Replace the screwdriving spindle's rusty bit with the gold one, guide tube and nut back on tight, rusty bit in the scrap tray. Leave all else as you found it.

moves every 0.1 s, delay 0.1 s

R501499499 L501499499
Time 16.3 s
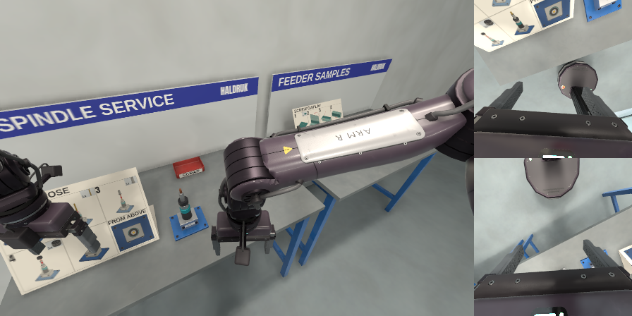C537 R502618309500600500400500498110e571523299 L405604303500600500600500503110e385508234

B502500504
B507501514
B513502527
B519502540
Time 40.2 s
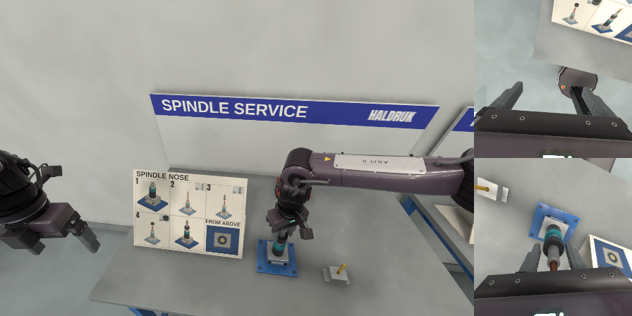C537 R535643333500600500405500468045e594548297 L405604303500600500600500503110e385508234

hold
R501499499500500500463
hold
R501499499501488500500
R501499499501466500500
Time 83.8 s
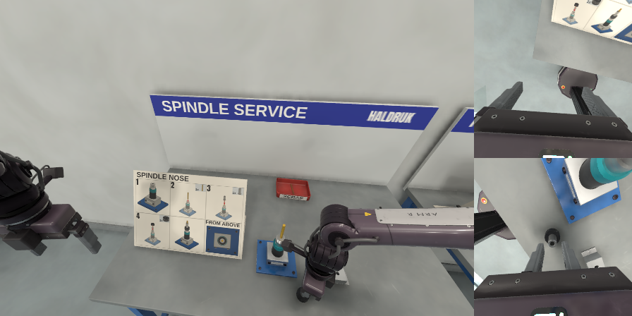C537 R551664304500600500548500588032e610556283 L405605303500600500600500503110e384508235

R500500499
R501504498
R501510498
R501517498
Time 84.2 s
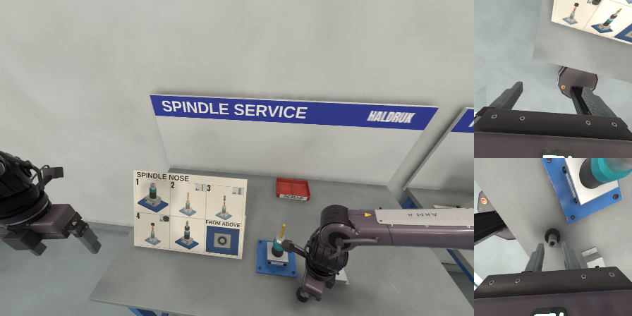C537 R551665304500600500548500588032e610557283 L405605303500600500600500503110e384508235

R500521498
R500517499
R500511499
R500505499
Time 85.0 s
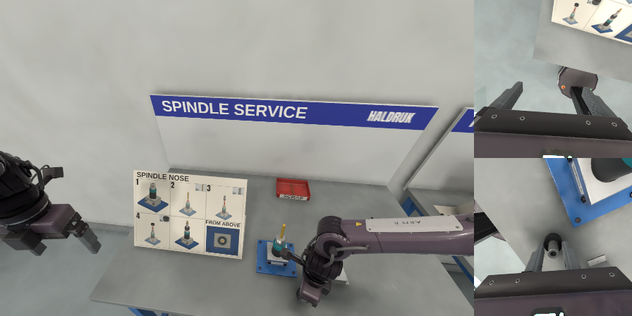C537 R551674303500600500548500588032e608562285 L405605303500600500600500503110e384508235

R500500499500500500500
hold
hold
hold
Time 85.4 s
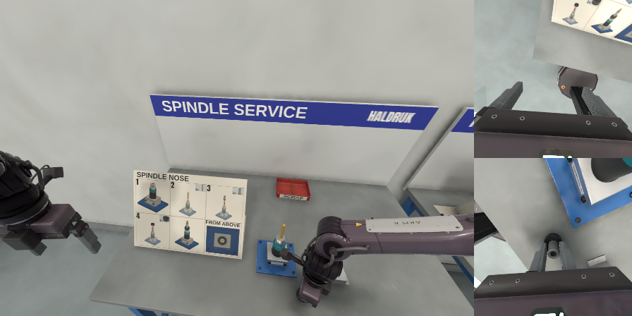C537 R551674303500600500548500588017e609562285 L405605303500600500600500503110e384508235

hold
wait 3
R501491500
R501482500
R499471500500498500500
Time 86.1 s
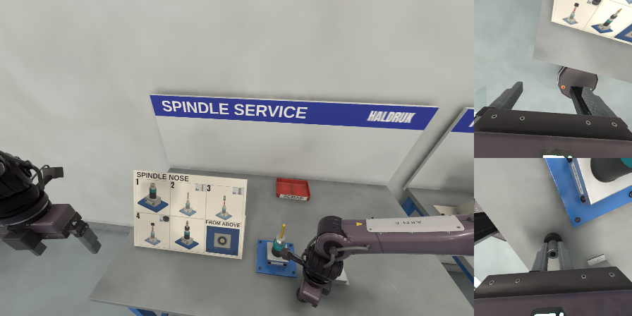C537 R551673303500600500548500588017e609561285 L405605303500600500600500503110e384508235

R498462501500495500500
R498463504500489500500e501480498
R497468507500485500500
R496470508500483500500
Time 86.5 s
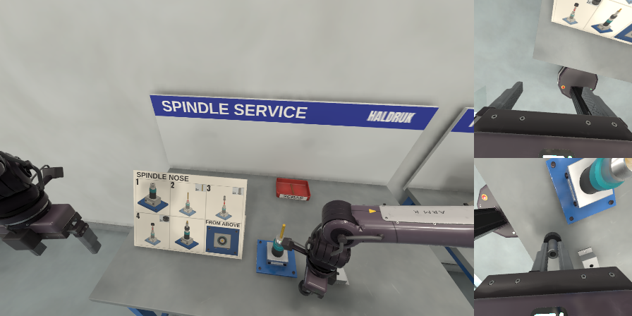C537 R550658305500600500540500592017e611554282 L405605303500600500600500503110e384508235

R495470508500483500500
R495470508500483499500
R495470507500483499500
R495470507500482500500
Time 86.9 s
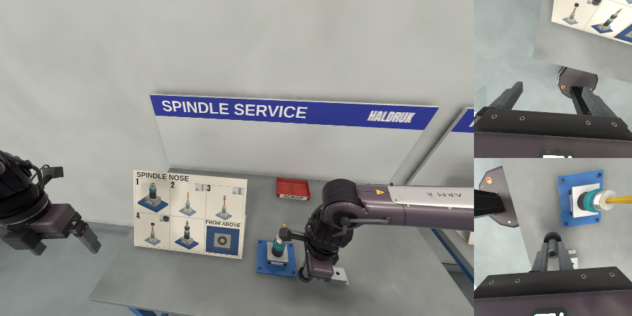C537 R548645309500600500514500599017e610547282 L405605303500600500600500503110e384508235

R495471507500482500500e495483501
R496471508500483500500e492476501
R496470508500483500500e492476500
R495470508500483500500e491478500
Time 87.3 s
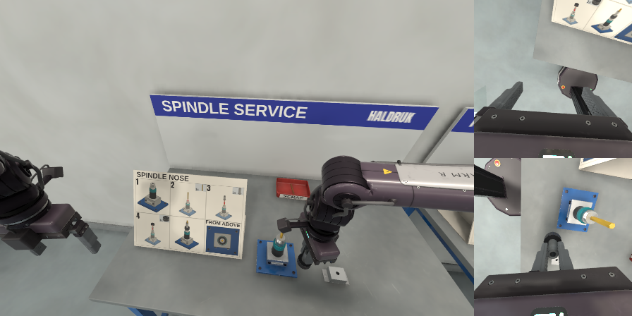C537 R546632312500600501487499599017e608539282 L405605303500600500600500503110e384508235

R495471508500483500500e490474498
R494473511500483500500
R492477515500483500500
R488485521500483500500
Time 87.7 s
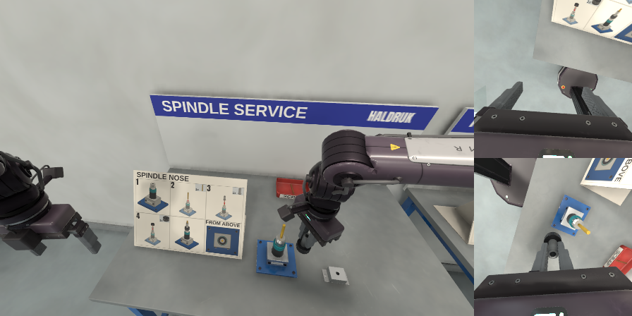C537 R543619317500600501461499592017e605529281 L405605303500600500600500503110e384508235

R484492527500483500500
R483500529500485500500
R485507527500487500500
R492511515501493500500
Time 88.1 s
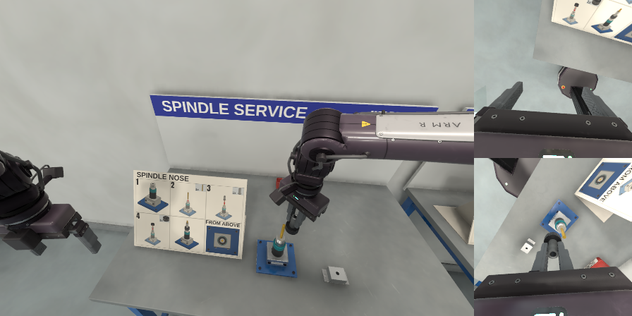C537 R537615329500600500439500579017e595525288 L405605303500600500600500503110e384508235

R498512503501498500500
R501507498
R502502498
hold
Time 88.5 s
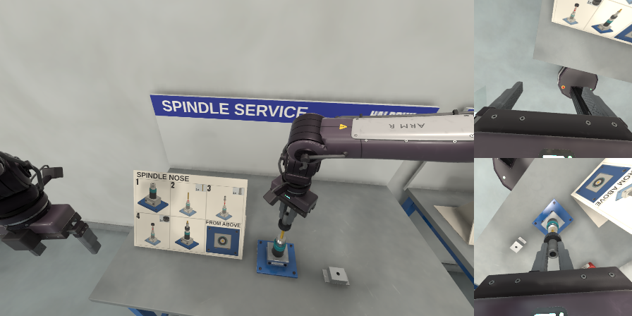C537 R534620333500600500433500574017e592527291 L405605303500600500600500503110e384508234

hold
hold
hold
R502499498
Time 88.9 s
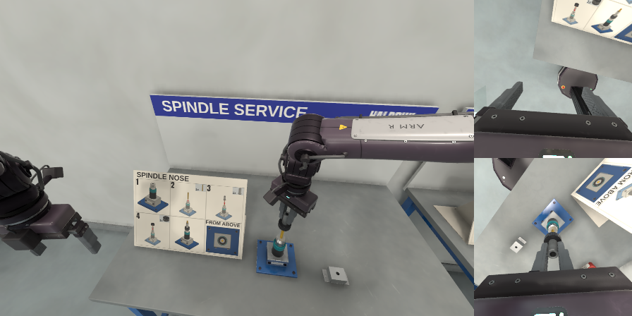C537 R534620333500600500433500575017e592527291 L405605303500600500600500503110e384508235

hold
hold
hold
hold
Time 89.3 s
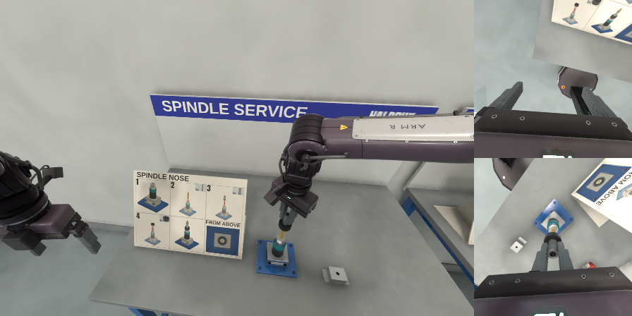C537 R535620333500600500433500575017e592527291 L405605303500600500600500503110e384508235

R501500499
R501501499
R501502499
R500503499
R500503499
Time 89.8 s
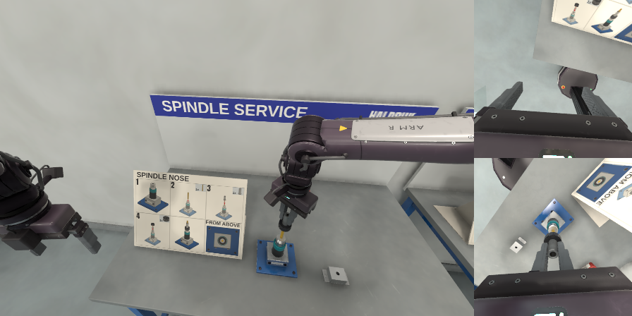C537 R535621333500600500433500575017e592528292 L405605303500600500600500503110e384508235

R501503499
hold
R501500498
hold
